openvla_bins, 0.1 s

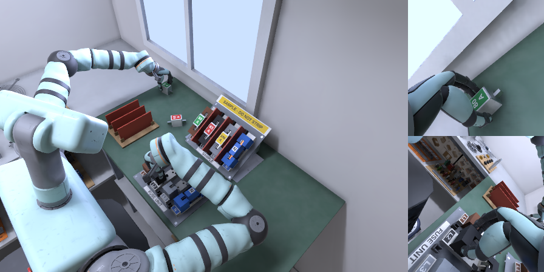R -156 119 853, 9 70 70, -65 -49 58, 33, tips 13 16 105, 18 61 105, 3 62 105. L -181 -237 1218, 1 66 75, -58 61 -53, 43, tips 12 -11 104, 18 -67 105, 3 -67 105. Base. Camera 803, 0 -66 -76

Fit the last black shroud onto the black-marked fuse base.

129 129 129 133 125 131 56 128 128 128 128 128 128 128 128 128 128 128 128 128 128 128 137 128 128 128 128 128 128 128 128 128 128 128 128
